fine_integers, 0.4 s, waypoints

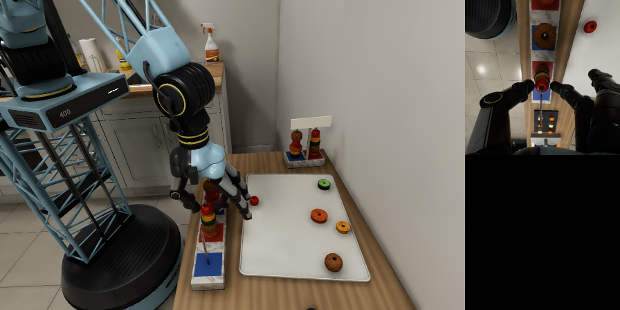R 692 -162 133, -1 0 -100, 94 34 0, 30, tips 0 -28 175, 30 95 176, 0 25 178, -30 95 176. Camera 922 -511 546, -33 76 -56, 93 35 -7
69152,-16219,13265,-17989,-25666,-3,2973,0,-2772,17535,3034,9492,17587,0,2531,17778,-3034,9530,17605

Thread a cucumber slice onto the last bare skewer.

72814,-12147,16383,-20339,-23369,-527,5567,0,-4085,17537,3034,12083,16012,0,3868,17778,-3034,11907,16127
